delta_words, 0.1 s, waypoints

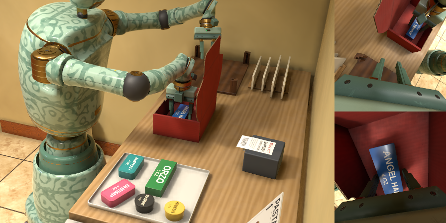R 68 807 1420, 0 100 0, 94 0 -33, 64. L 180 654 1652, 1 90 -43, -100 0 -2, 32. Base. Camera 832, 1 49 87, 100 -2 0

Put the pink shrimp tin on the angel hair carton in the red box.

R left 1 up 44 near 2 ccw 1 L right 0 tipaway 0 B500501500
